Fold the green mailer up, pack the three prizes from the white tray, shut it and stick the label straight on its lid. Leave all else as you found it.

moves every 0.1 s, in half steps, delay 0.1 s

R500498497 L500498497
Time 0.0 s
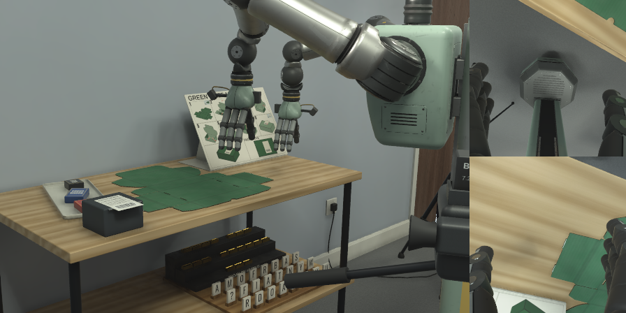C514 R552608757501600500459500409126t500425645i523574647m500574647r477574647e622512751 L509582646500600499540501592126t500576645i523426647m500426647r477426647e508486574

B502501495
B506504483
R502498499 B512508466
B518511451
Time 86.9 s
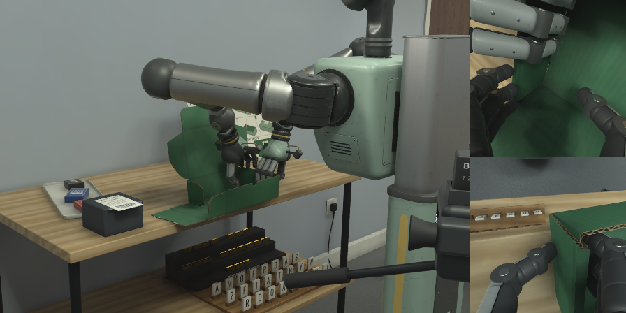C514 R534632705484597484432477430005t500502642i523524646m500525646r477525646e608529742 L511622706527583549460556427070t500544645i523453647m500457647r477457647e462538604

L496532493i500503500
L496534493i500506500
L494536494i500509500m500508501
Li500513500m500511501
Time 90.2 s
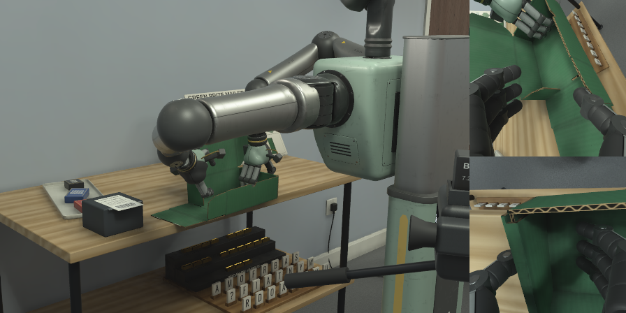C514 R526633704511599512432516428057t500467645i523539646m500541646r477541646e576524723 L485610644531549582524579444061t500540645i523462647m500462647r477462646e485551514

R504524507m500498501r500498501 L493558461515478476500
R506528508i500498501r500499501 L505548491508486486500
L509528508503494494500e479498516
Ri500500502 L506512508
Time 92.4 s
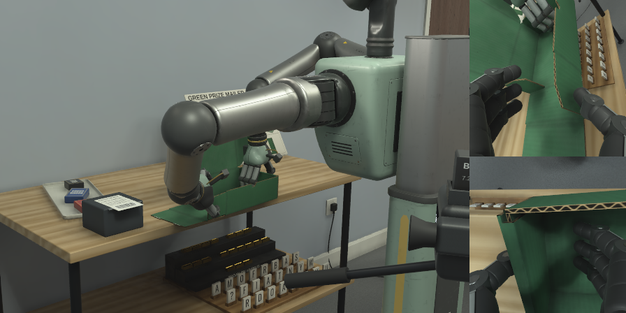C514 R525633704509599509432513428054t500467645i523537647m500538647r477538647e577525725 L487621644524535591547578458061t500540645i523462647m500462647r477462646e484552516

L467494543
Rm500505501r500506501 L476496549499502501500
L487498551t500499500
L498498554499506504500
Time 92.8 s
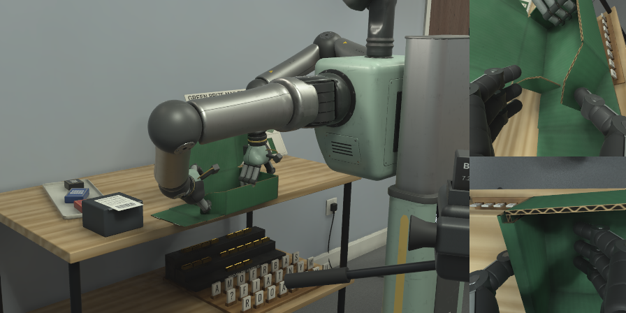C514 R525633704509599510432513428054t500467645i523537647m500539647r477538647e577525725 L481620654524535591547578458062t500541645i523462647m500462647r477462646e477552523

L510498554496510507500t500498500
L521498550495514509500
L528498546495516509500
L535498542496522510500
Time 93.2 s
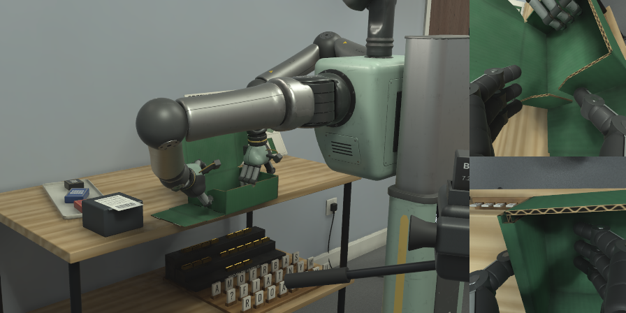C514 R525633704509599510432513428055t500467645i523537647m500539646r477538647e577525725 L484620664530539587539578452061t500540645i523462647m500462647r477462646e470553534

Rr500506501 L540500536496530510500
L544500529496536507500
L547500523494538506500
L547500517494540506500
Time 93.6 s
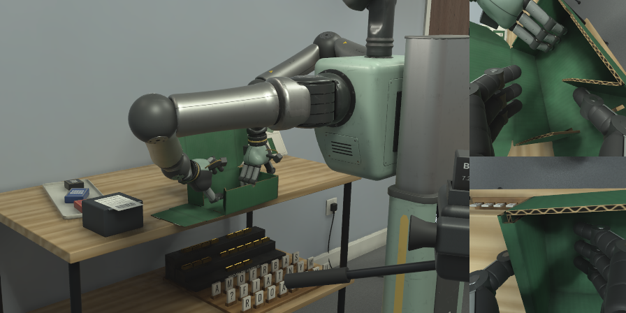C514 R525633704509599510432513428055t500467645i523537646m500539646r477539647e577525725 L493620671546543577522579443060t500539645i523462647m500462647r477462646e464552545

L545500510497538506500
L527500504499522501500t500500501
L504500498499502499500
Rr500506501 L479500493500482497500
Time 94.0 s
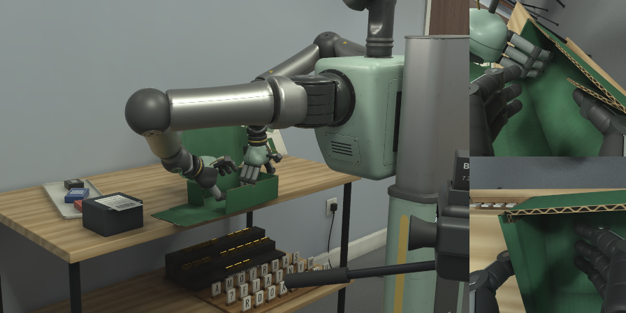C514 R525633704509599510432513427055t500467645i523538646m500539646r477539647e577525725 L500620672560546565507578438060t500539645i523462647m500462647r477462646e461551555

L460500487503466494500
L451500473504460493500
Rm500504502 L452500460505462491500
L457500453505466491500
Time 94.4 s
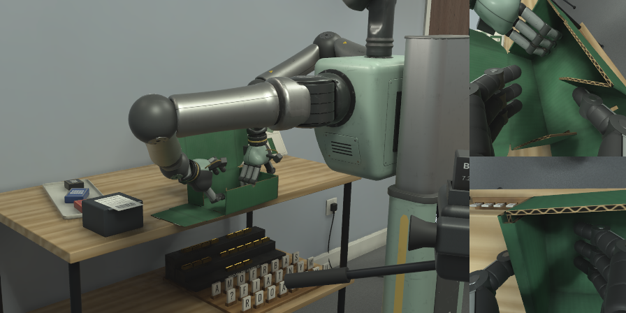C514 R525633704509599510432513428055t500467645i523537646m500539646r477539647e577525725 L491620668544543579525579444060t500539646i523462647m500462647r477462646e464553544

L459502447505468491500t500501499
L466502451504472490500
L474500461504478493500
L484500479503488497500
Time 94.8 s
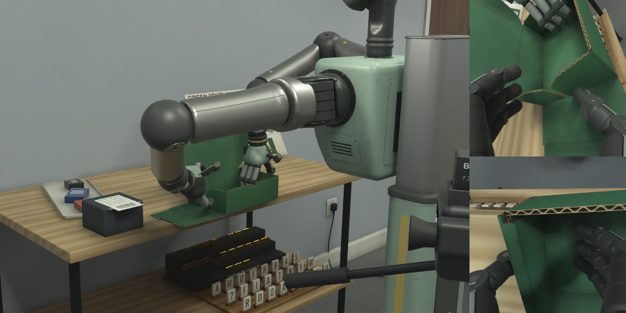C514 R525633704509599510432513428055t500467645i523537646m500539646r477539647e577525725 L483620657529537588542578454060t500540645i523462647m500462647r477462646e472553529

Ri500503502
hold
hold
hold
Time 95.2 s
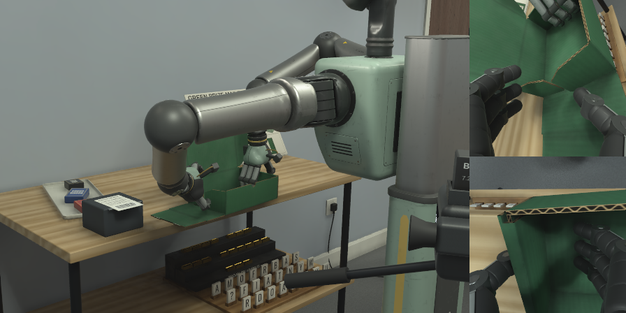C514 R525633704509599509432513428055t500467645i523537647m500539647r477539647e577525725 L481620656526536590544578456061t500540645i523462647m500462647r477462646e475553526

Rr500507501
hold
L501500501
Ri500502501
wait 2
L504506476494494483500t500497500i500503500m500503500r500503500
L506510448488488466500t500495500i500505500m500505500r500505500
L507514423483484454500i500505500m500505500
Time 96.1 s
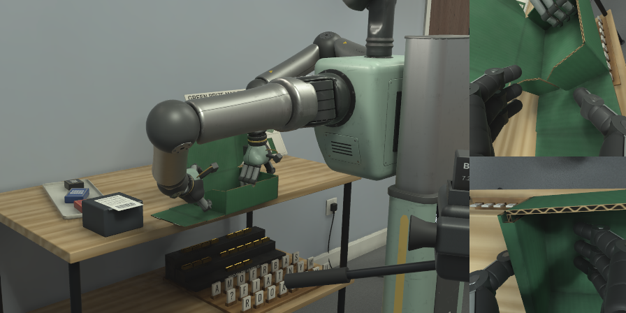C514 R525633704509599509432513428055t500467645i523537647m500539647r477539647e577525725 L482621652526537589551573455059t500539645i523463647m500463647r477463646e476553525

L508516411482482444500t500495500i500505500m500505500r500505500
L509518404479480438500t500497500i500502500m500502500r500501500e564492442
L509520404479480438500t500488498i500506499m500506499r500506499
L509522406480480440500t500498500i500502500m500502500r500502500
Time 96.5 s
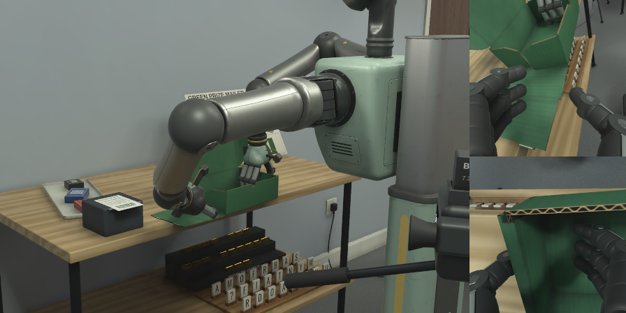C514 R525633704509599510432513428055t500467645i523537647m500539647r477539647e577525725 L483625632529538588582538456049t500534645i523467647m500467647r477467646e487550512

L508534414483482442500t500493499i500504500m500504500r500504500
L503554439496488458500t500503501i500499501m500499501r500499501
L495574465505494474500i500499500m500499500e448508537
L491584486511498486500e418522568
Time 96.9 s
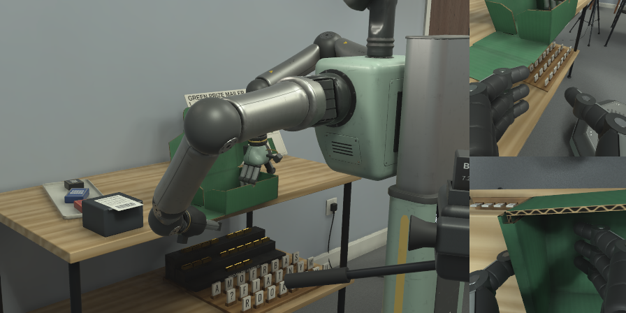C514 R525633704509599510432513428055t500467645i523537647m500539647r477539647e577525725 L484634615532533589594502465042t500530644i523470647m500470647r477470646e494549506

L492582503513500493500
L489562520510500498500
L484540534
L484520543
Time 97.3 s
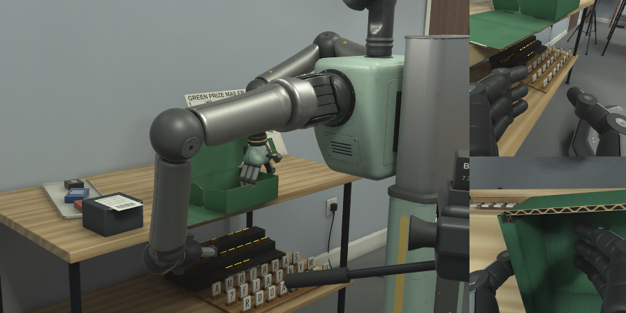C514 R525633704509599510432513428055t500467645i523537647m500539647r477539647e577525725 L482649617534525591594500465045t500532645i523469646m500469647r477469647e478556522

L484504543500498500500
L488484533
L495466523
L497452514496500502500
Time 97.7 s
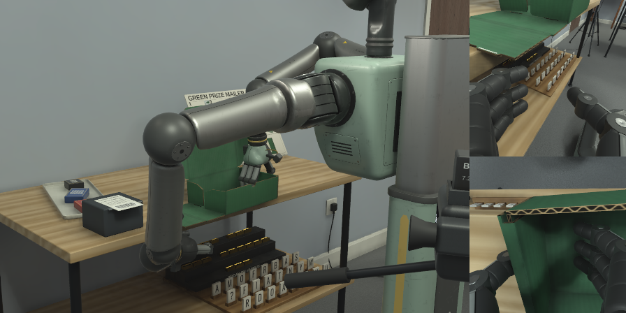C514 R525633704509599510432513428055t500467645i523537647m500539647r477539647e577525725 L479648625534524591594500465046t500532645i523469646m500469647r477469647e474559529

L500446508493502504500
L502444507493506513500
Rr500507500 L503446508493510521500
L497454511495520537500
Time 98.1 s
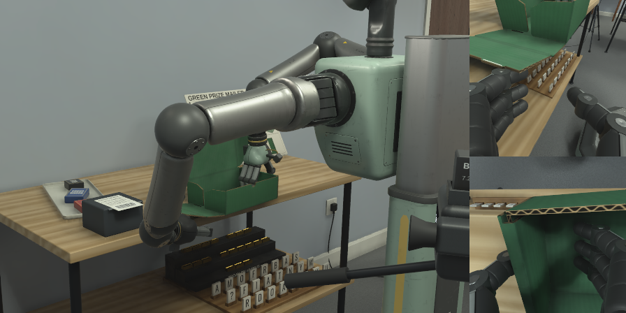C514 R525633704509599510432513428055t500467645i523537647m500539647r477539647e577525725 L479637626534531589593505463046t500532645i523469646m500469647r477469647e480553519

Rm500505501 L490462513500530552500
L485472516506536558500
Rr500506501 L485476519508540558500
L486480520510540556500
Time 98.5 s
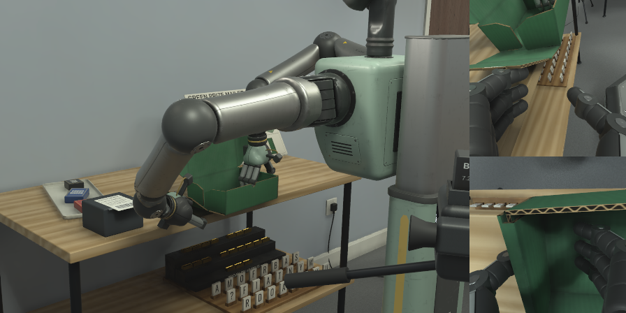C514 R525633704509599510432513428055t500467645i523537646m500539646r477540646e577525725 L477630628539543582574538445046t500532645i523470646m500469647r477469647e484551515

L486480523510542554500i500499501
Rr500505501 L488478527511544552500
Rm500505502 L492478531511544552500
L495478534510546551500
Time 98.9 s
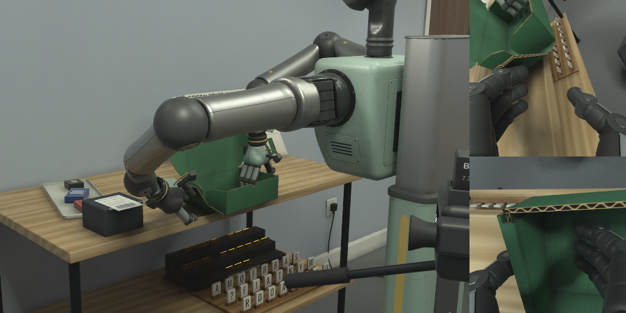C514 R525633704509599510432513428055t500467645i523537646m500539646r477540646e577525725 L474625633544552573533566432046t500532645i523469647m500469647r477469647e480550519

L497476538510548551500
L502478544510550548500i500499500
Rr500504502 L510480548509548545500
L517484552507544539500
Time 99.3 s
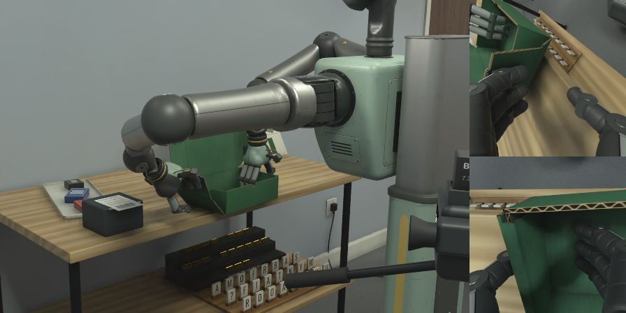C514 R525633704509599510432513428054t500467645i523537646m500539646r477540646e577525725 L474621641547564561483575436046t500532645i523469647m500469646r477469647e473550528

L522488552502536532500e465482560
L527492548496526524500e470484557
Re477510484 L528494540495516517500i500499499e477488547
L526498531496506510500
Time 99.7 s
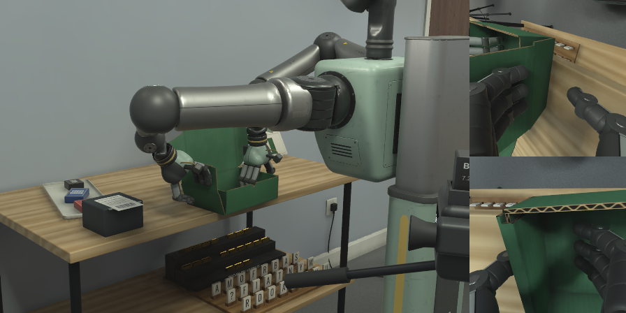C514 R525633704508599510432513427054t500467645i523537646m500538646r477539647e577525725 L479619651546573550452568444046t500532645i523469647m500469646r477469647e466547541

L522498526496502504500
L522500524
Rr500504501 L520498525497500503500
L520502525497500503500
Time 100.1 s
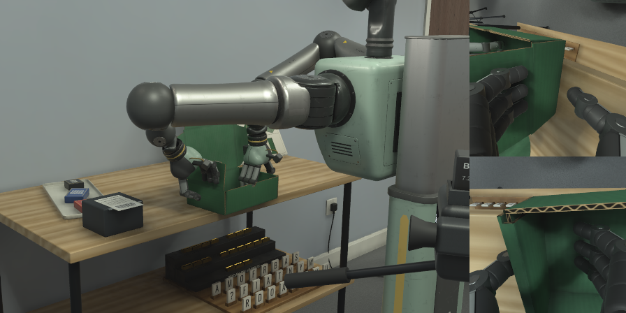C514 R525633704508599510432513428054t500467645i523537647m500538647r477539647e577524724 L483618656544576548449565444045t500532645i523469646m500469646r477469647e463546547

L520506525497500503500i500499501r500499500
L523512528496500504500
Rm500506501r500504501 L523516528492500506500i500496502m500496501r500496501
L523520525490500507500
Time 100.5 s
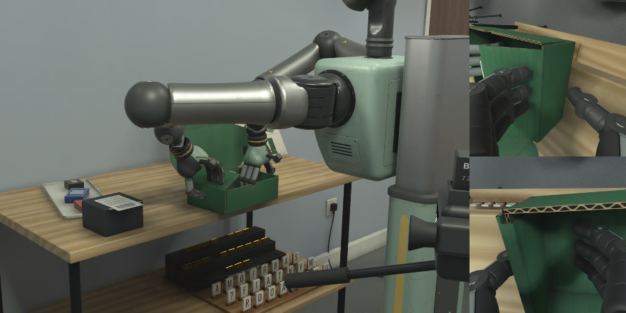C514 R525633704508599510432513428054t500467645i523537647m500538647r477539647e577524724 L487619660542578546447562442044t500532645i523472645m500471646r477470646e461546552

L519522521487498510500i500496502r500499500
Rm500506501r500503501 L513526512482498516500i500498501
L509530505476500522500m500501500
L507530501467500529500r500501500e491472594
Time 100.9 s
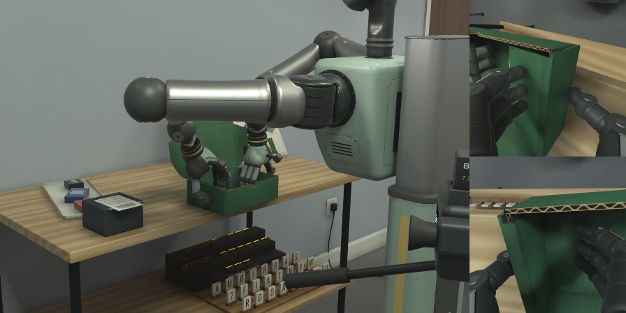C514 R525633704508599510432513428054t500467645i523537647m500539647r477540647e577524724 L490624663534586537442551436047t500532645i523467648m500468646r477468646e459545562

L506528497460500536500i500501499e497460619
L507524496454500542500i500502499e510454648
Rr500502501 L506520494450500544500r500502500e529436666
L504514496456500541500i500502500e549424663
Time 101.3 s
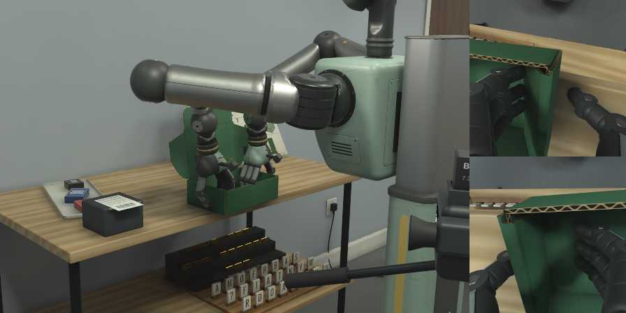C514 R525633704508599510432513428054t500467645i523537646m500539646r477539646e577524724 L491629662509599509433513427047t500532645i523467647m500468646r477468646e458538586

L501510496465500533500i500502500m500502500r500502500e555436630
Rm500506502 L500504497479500519500r500502500e537462574
Li500502500
Lm500502501
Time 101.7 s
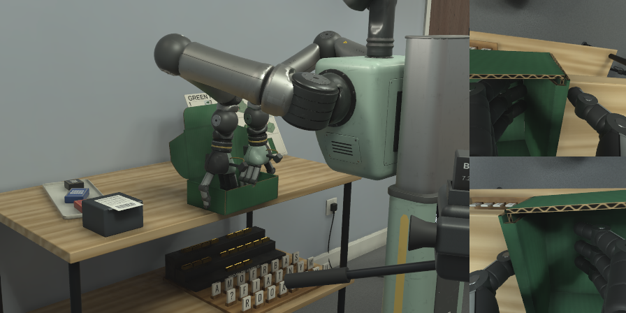C514 R525633704508599509432512427055t500467645i523538646m500539646r477540646e577524724 L492631662489599488433484427047t500532645i523468647m500468647r477468647e468525613

hold
Rr500501502 L499504499i500503499m500503500r500503500
Lt500498500i500502500m500502500r500501500
L494506494t500495500i500501500m500501500
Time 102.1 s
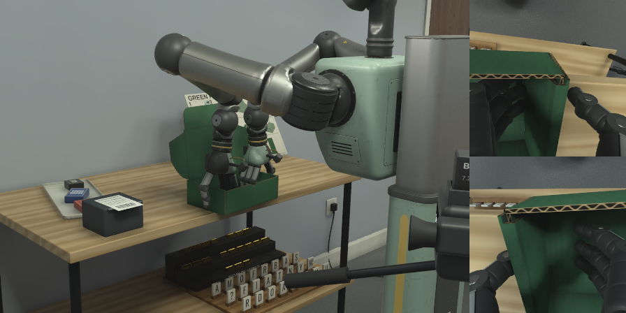C514 R525633704508599510432513427055t500467645i523537647m500539647r477540647e577524724 L492631661489599488433484427047t500532645i523468647m500468647r477468647e468525613

Rr500500501 L491506489r500499500
Lt500495500i500501500r500501500
Lt500495500i500501500m500501500r500501500
Lt500495500i500501500r500501500
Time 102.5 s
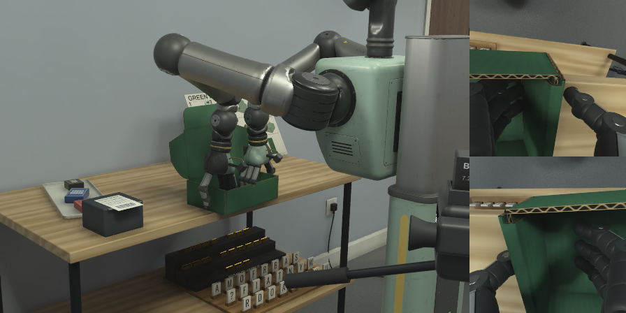C514 R525633704508599510432513427055t500467645i523537647m500539647r477540647e577524724 L491631661489599489433485427044t500527645i523466647m500466647r477466647e468525612

Lt500495500
Lt500495500i500501500r500501500
Lt500495500i500501500m500501500r500501500
Rr500499501 L496506496500500497500t500495500
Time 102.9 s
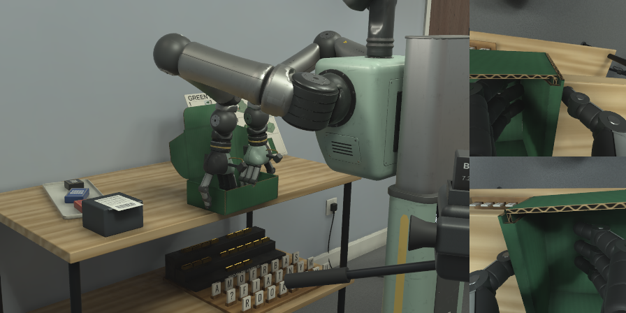C514 R525633704508599510432513427055t500467645i523537647m500539647r477540647e577524724 L491631661489599489433485427040t500522645i523465647m500465647r477465647e468525612

L496506496501500496500t500495500i500501500r500501500
L498506496504500496500t500495500i500501500r500501500
L498504496506500494500t500495500i500501500m500501500r500501500
Rm500507501 L498504496507500493500t500495500
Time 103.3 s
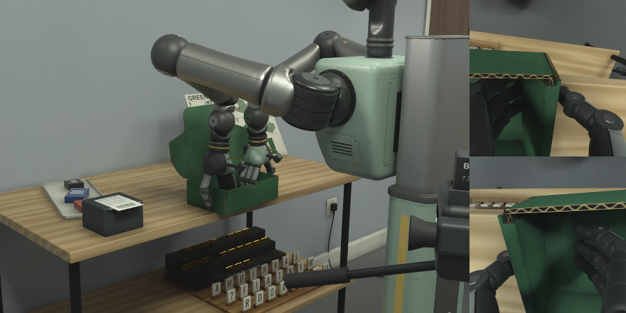C514 R525633704508599510432513427054t500467645i523537647m500539647r477539647e577524724 L491631660492599491433488427035t500517645i523464647m500464647r477464647e466525610

L497504497508500491500t500495500r500501500
L497502497511500488500t500495500i500501500r500501500
Rr500499500 L500502497512500487500t500495500m500501500
L500500497515500487500t500495500i500501500r500501500
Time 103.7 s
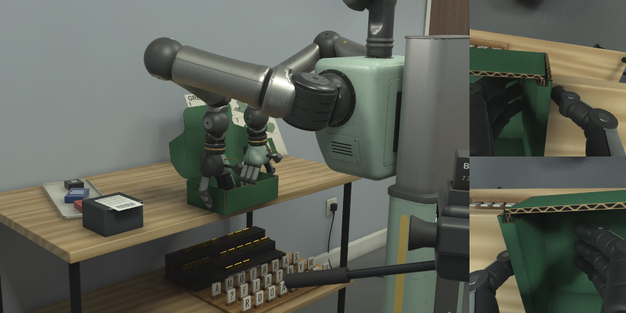C514 R525633704508599510432513427054t500467645i523537647m500538647r477539647e577524724 L490631660499600498433498426031t500512645i523463647m500463647r477463647e464527602

L499500499515500487500t500495500
Rr500499501 L499498499517500485500t500494497i500504499m500504499r500504499
L499498499518500484500t500486492i500510498m500510498r500510498
L499498499519500483500t500478485i500516497m500516496r500516497
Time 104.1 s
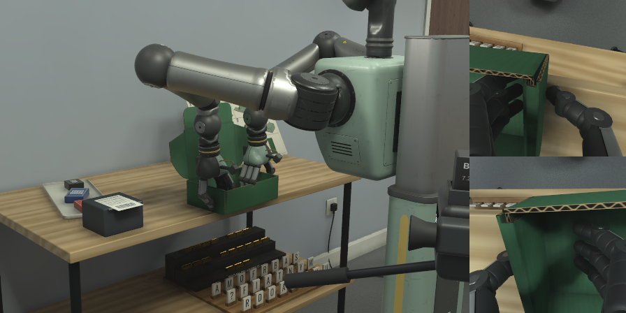C514 R525633704508599510432513427054t500467645i523537646m500538646r477539646e577524724 L490631659508599509433512427024t500506644i523464647m500464647r477464646e460530591

Rm500508501 L499498499518500484500t500478485i500516497m500516497r500516497
Ri500503501 Lt500478486i500516497m500517497r500516497
L500494503504500496500r500516497
L502494504i500515497r500515497
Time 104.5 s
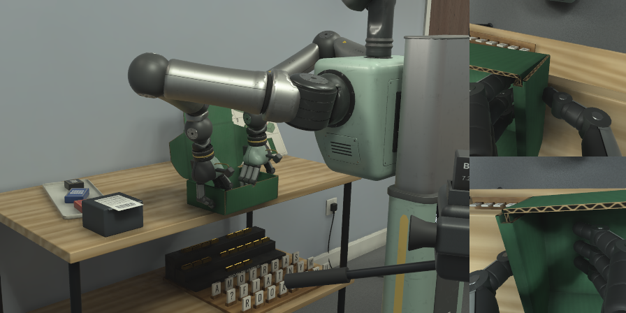C514 R525633704509599510432513427054t500467645i523537646m500538646r477539646e577524724 L490632659516597518435524428014t500501641i523470646m500470646r477469646e458534580

Rm500509502 Lt500479487m500514497
Ri500504502 Lt500478487
hold
Lt500477486i500511497m500511497r500511497
